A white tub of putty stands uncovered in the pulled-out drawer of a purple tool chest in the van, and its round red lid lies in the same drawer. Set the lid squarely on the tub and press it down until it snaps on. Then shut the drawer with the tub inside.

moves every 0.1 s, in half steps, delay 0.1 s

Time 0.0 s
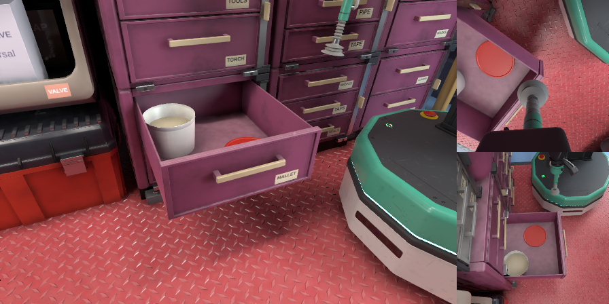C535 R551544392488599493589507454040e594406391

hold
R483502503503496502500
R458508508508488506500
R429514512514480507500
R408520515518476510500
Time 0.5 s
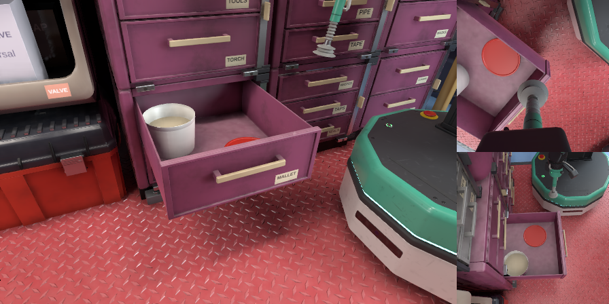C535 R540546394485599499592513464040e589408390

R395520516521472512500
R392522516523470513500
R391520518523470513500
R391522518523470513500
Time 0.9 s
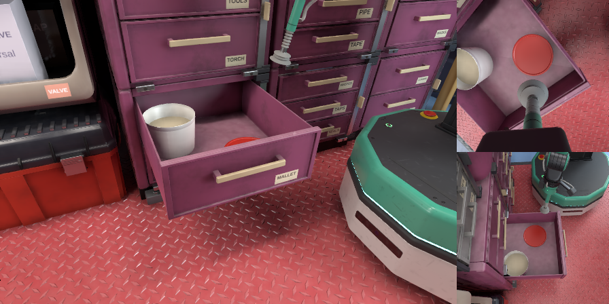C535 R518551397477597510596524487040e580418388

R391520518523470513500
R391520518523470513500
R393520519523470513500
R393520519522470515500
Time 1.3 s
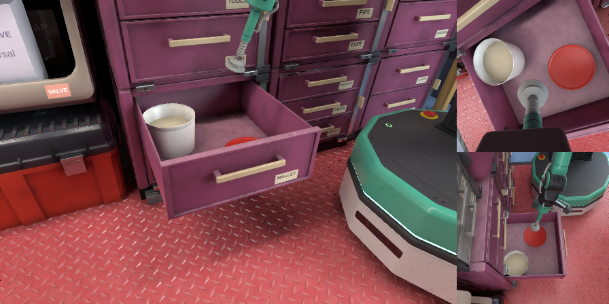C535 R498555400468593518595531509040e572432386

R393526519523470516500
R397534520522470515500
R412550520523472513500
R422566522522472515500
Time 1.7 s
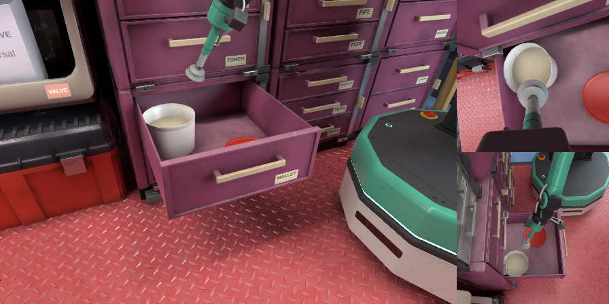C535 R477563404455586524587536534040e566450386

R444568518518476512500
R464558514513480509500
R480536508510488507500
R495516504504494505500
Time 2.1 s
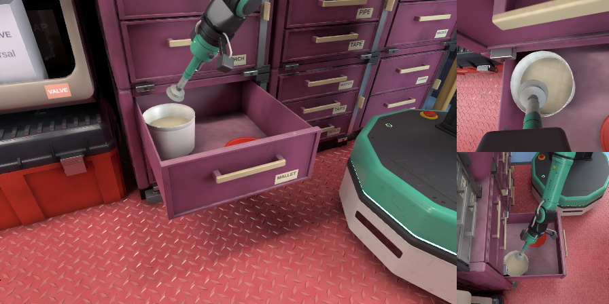C535 R469575407447581526579536549040e566469387

hold
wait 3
R500498500
hold
hold
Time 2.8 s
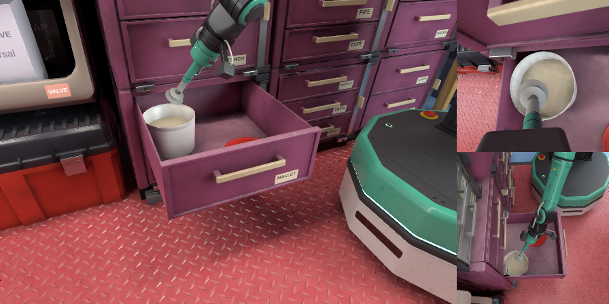C535 R468575407446580526578537550040e566469387

R501502503
R499520504
R497544508
R499560509
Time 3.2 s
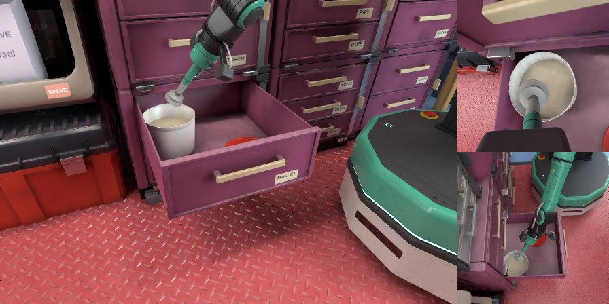C535 R468580408446580526579537550040e566474387

R500558507
R510544500
R520526492
R526506486
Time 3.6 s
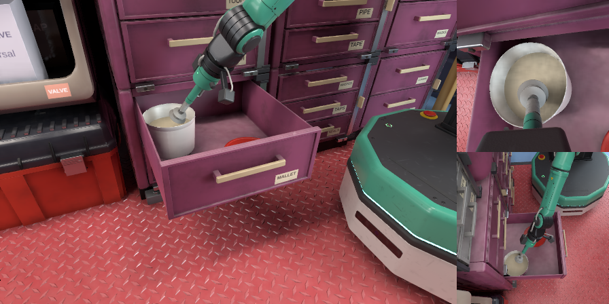C535 R470590408446580526578537550040e568484387

R533500484
R534498485
R537502484
R540504484
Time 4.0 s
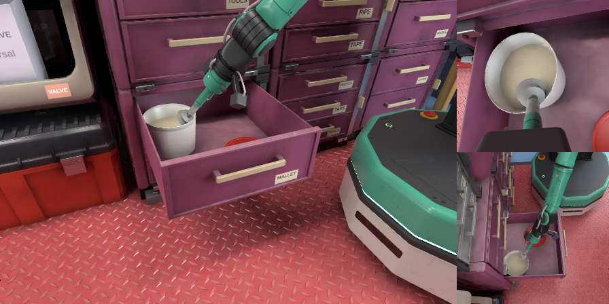C535 R476589405445580526578537550040e572481386

R538504483
R538502483
R540504484
R540504484
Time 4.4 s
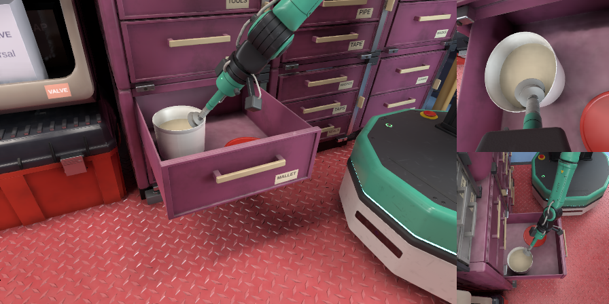C535 R483589402445579526578537550040e578480384

R540500484
R532480488
R522458493
R514444493
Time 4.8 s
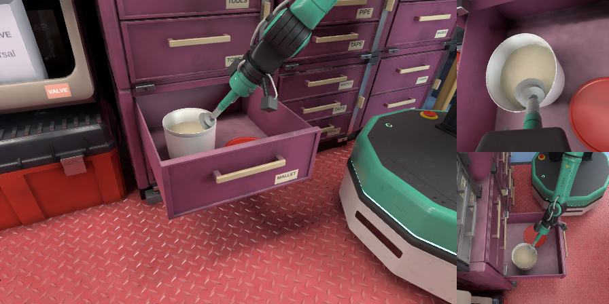C535 R489584399446580526578537550040e582474383

R518450491
R513468495
hold
hold
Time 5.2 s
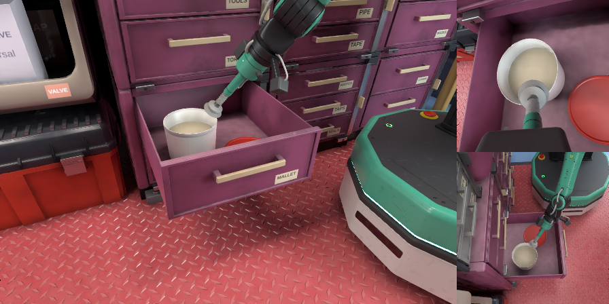C535 R491578398446580526578537550040e585468382

hold
hold
hold
R513498499498494492500
R526500501497488483500
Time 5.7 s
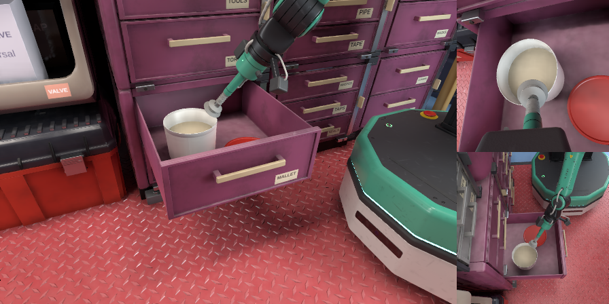C535 R492579398447581525578535551040e584466382

R538498501496482478500
R546502500496478473500
R544500499496478473500
R542502499495480475500
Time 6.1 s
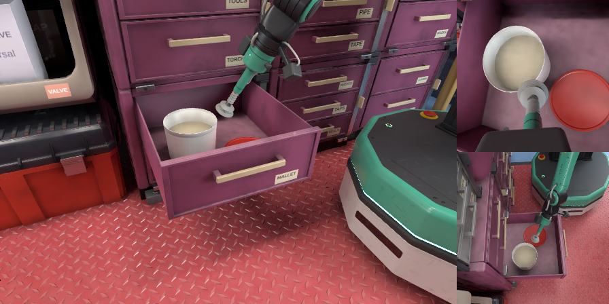C535 R500579398459590516575524561040e576454385

R540502501494482477500
R536504500496484481500
R532504500498484482500
R531504501498484482500
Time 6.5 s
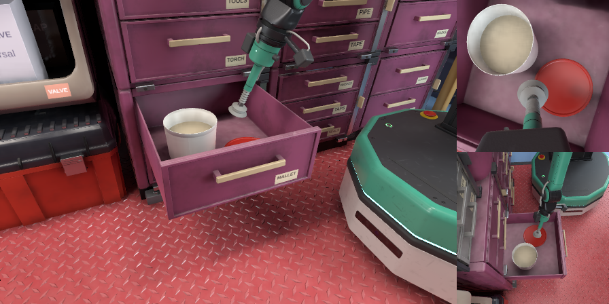C535 R507580398471595510570515570040e566446388

R533504501496484481500
R536506500496482478500
R537510499496480478500
R540514498495478475500
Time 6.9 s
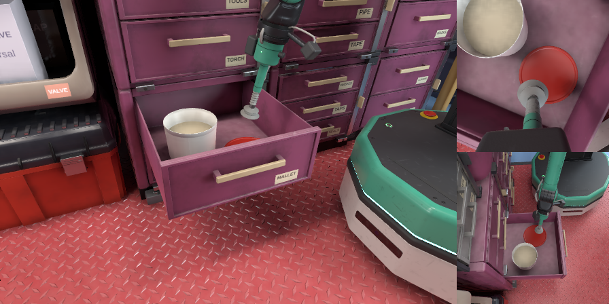C535 R516582398487599503561505579040e563445391

R537516499495478475500
R530514499496482478500
R522510500497488486500
R509502501499494494500
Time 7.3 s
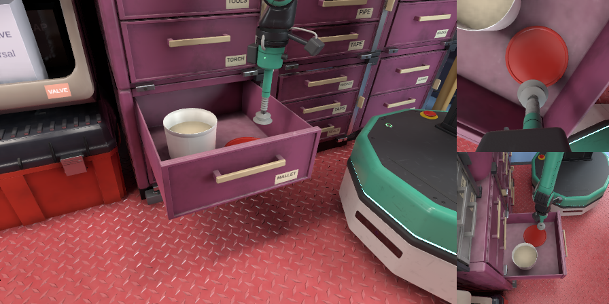C535 R521585397499600500553500585040e563449392

hold
R500498500
R500500500500500500500
R500504500
R500516500e500518500
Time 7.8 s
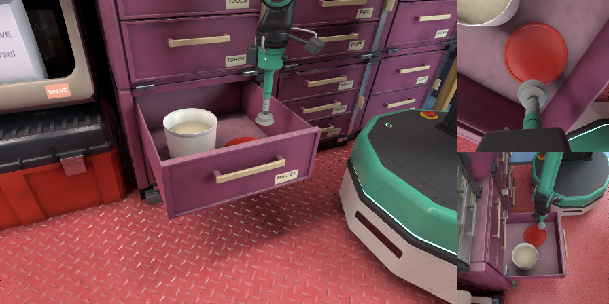C535 R521585397500600500552500585040e563449393

R500530500e500534500
R503544499e500546500
R500542500e500544500
R500536500e500538500
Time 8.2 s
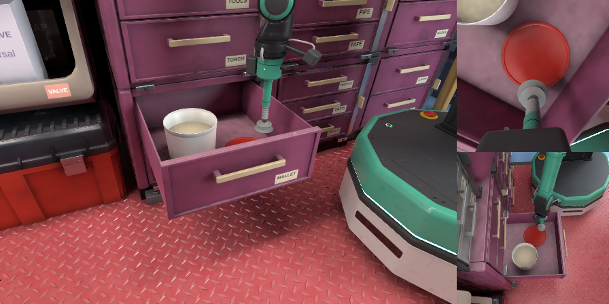C535 R521593397500600500552500585040e563457392

R500520500
hold
hold
hold
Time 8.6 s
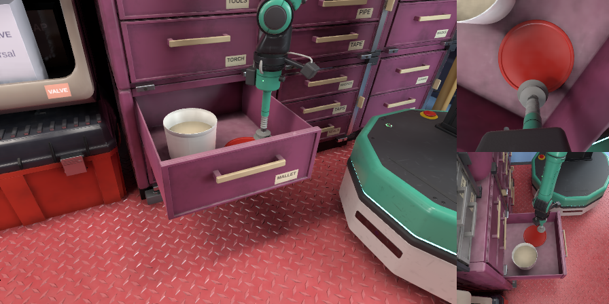C535 R521596397500600500552500585040e563460392

hold
R502506504500490500460
R503512509500480500500
R504518512500472500500
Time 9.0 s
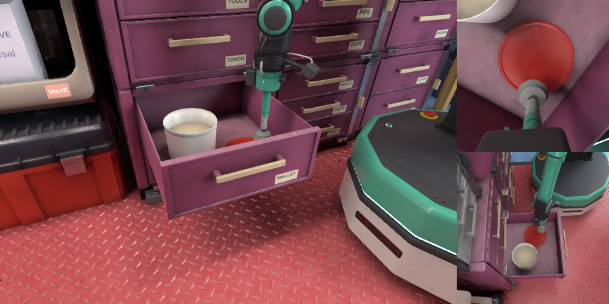C535 R522598398500600500544500590000e562461393

R505522513500468500500
R505526513500464500500
R504526512500466500500
R503536509500478500500
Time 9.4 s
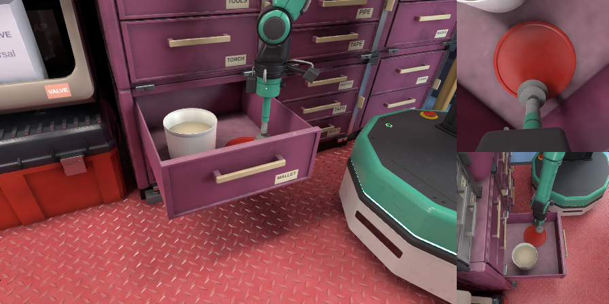C535 R522604401500600500522500598000e562466395

R503546509
R504540505
R501526503
R497510501
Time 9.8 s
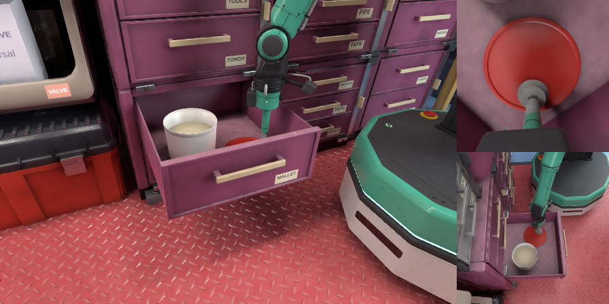C535 R523611402501600500520500598000e562474396

hold
R503502499
hold
hold
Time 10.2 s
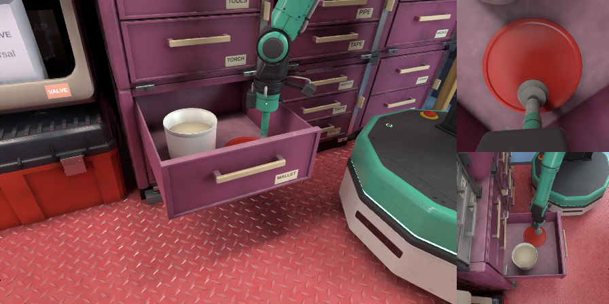C535 R523611402500600500520500598000e562474396

R502504501
R500508500
R500500500
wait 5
R502482501500496500500
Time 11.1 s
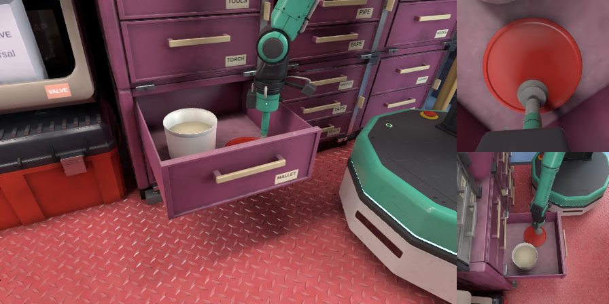C535 R523611402500600500520500598000e562474396

R504460501500494500500
R504428501500494500500
R507408500500492500500
R504396501500490500500
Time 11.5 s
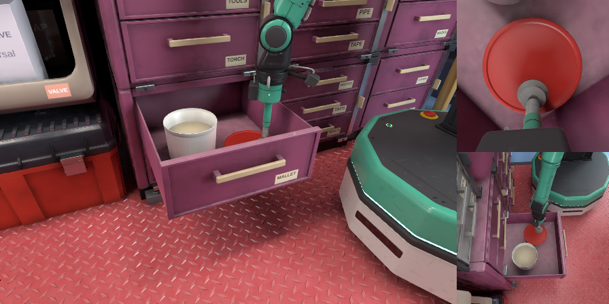C535 R524601402499600500517500599000e563460396

R502400501499490497500
R473418504499488497500
R445442506499486497500
R435468507499488497500
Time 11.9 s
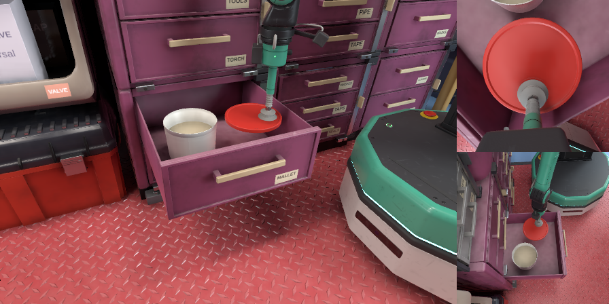C535 R521582402500600500508500600000e565448395

R444486508500490500500
R468498505
hold
hold
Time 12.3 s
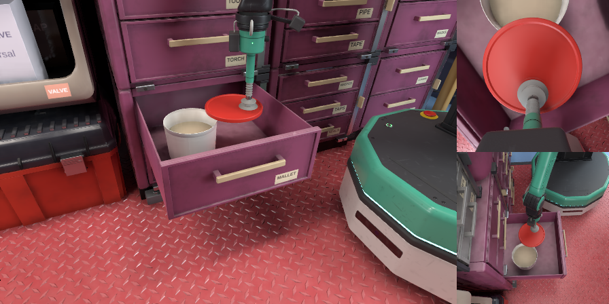C535 R511579403500600500502500600000e564452395

hold
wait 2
R500502500
hold
hold
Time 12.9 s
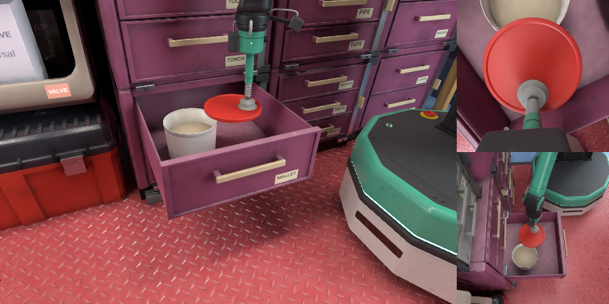C535 R511579403500600500503500600000e564452395

hold
R476502500502500508500
R451506501502500518500
R430508501504500527500
R420510501503500531500
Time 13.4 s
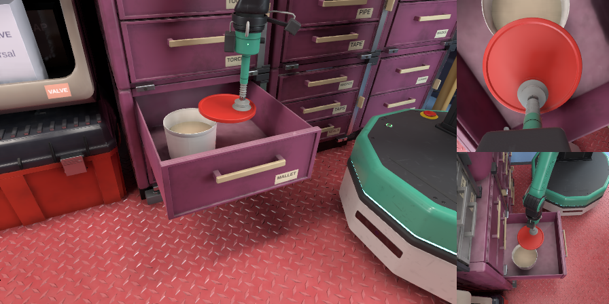C535 R503580404489599502503499600000e564454395

R415510501504500534500
R417510502505500532500
R427514501504500527500
R444520501502500518500
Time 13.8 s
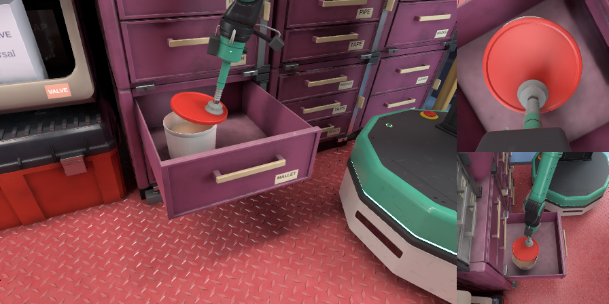C535 R488582404471595504503496600000e562461394

R470524501
R493520500
R518512498
R537506496
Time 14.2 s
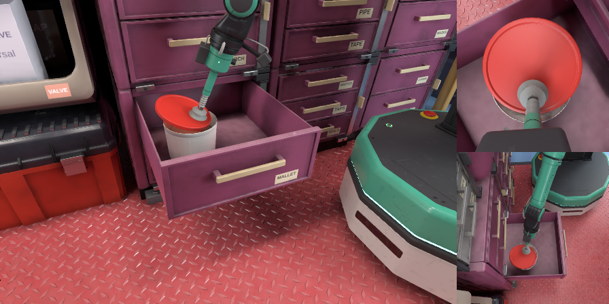C535 R483586404465593505504496600000e562465393

R545502494
R552506494
R552508494
R549508495499500494500
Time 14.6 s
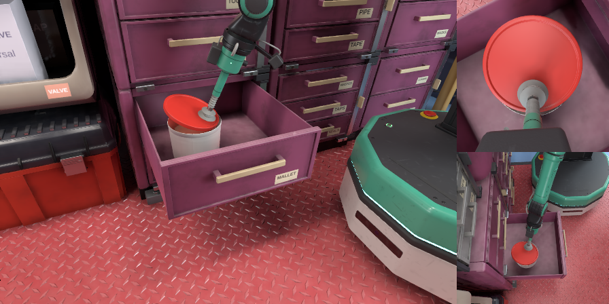C535 R491585403463593505503496600000e563458393

R542498495497500486500
R534488496497500476500
R534492496497500469500
R534502496496500471500
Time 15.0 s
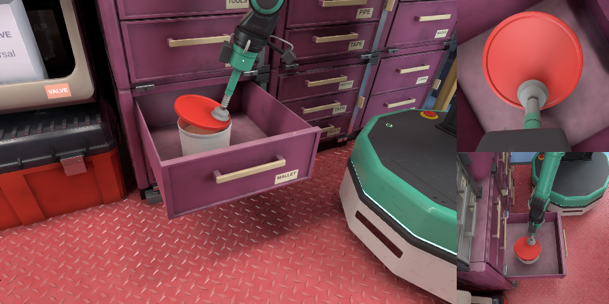C535 R498584402476597504503497600000e563455393

R524514497496500481500
R506520502498500492500
R493518503
R485506504
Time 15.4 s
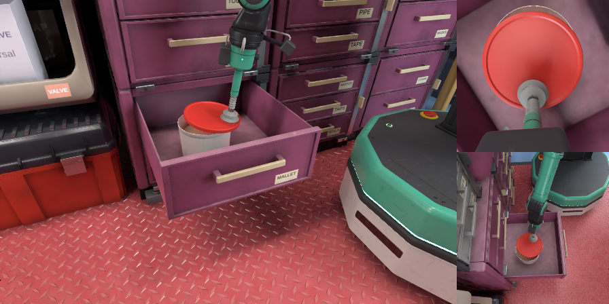C535 R501587401485599502503498600000e563460393

R484500506
R486502507
R489506505
R489506502
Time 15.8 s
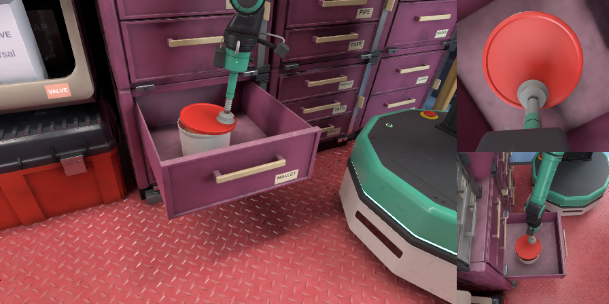C535 R498587402485599502503498600000e562463394

R489504498
R491506496500500500500
R491506496499500497500
R489506495500500493500
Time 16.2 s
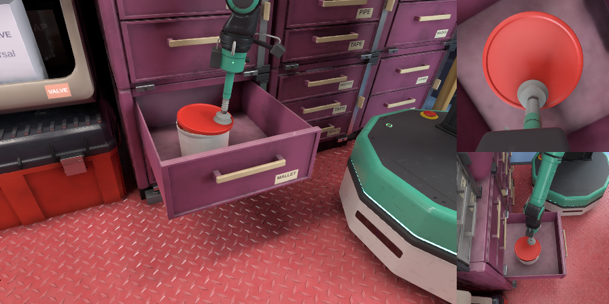C535 R497588402486599502503498600000e562465394

R488506497500500490500
R491508499499500487500
R492508502498500489500
R494508501497500486530
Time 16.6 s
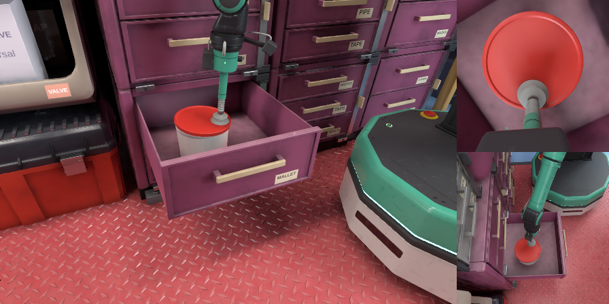C535 R494588402493600501503499600000e562472393

R496508502
R499510502
hold
hold
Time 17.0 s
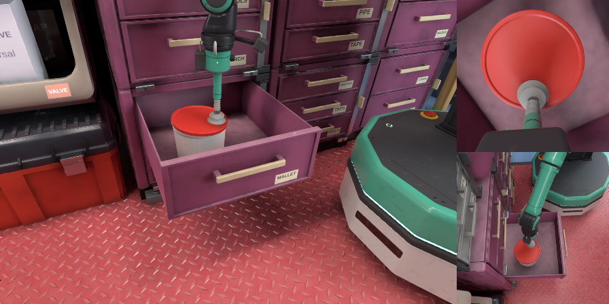C535 R494589402499600500502500600040e562479393

R500498500
hold
hold
hold
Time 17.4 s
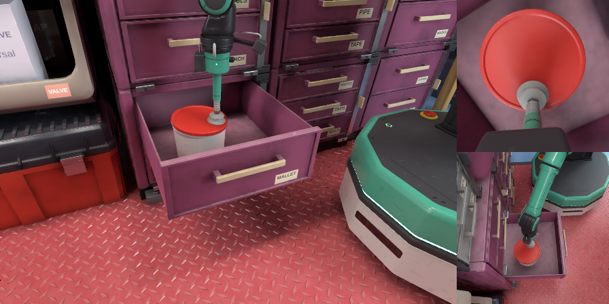C535 R493589402499600500502500600040e562479393

R494498501501500503500
R490496500502500508500
R487492501502500508500
R487488501500500507500
R489486502
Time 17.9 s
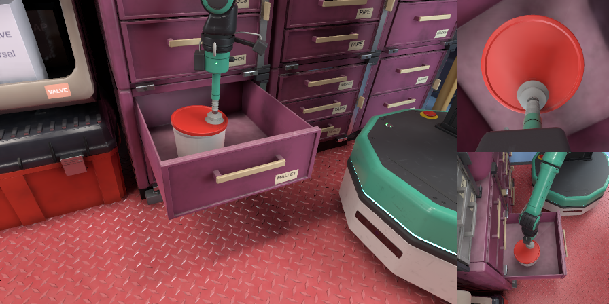C535 R492588402494600501503499600040e562476393

R492484502
hold
hold
hold
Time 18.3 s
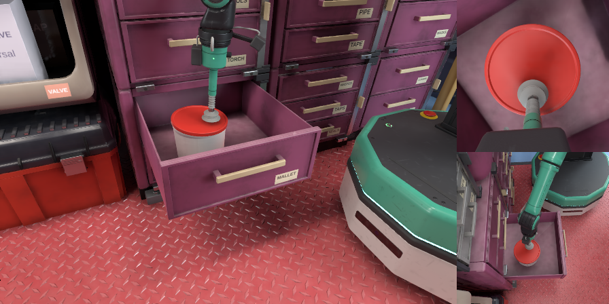C535 R490586402493600501503499600040e562476393

R500498500
hold
R500502500500500500460
R502510501
R503512499
hold
